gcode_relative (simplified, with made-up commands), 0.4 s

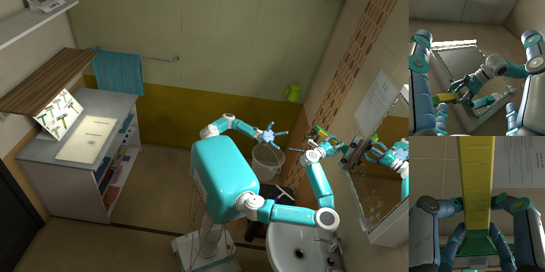R 545 -196 649, 98 19 2, 11 -68 72, 38, tips 0 -25 121, 25 0 122, 0 26 122, -25 0 121. L 338 27 564, -11 -70 70, -99 6 -9, 126, tips 0 73 123, 73 0 123, 0 -73 123, -73 0 123. Base. Camera -511 -802 1541, 32 66 -68, 92 -37 7

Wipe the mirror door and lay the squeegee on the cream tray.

T1 G91 G1 X-56.1 Y-38.9 Z2.1 A-0.1 B0.1 C2.5 S22.7
T2 G91 G1 X-0.3 Y0.1 Z0.1
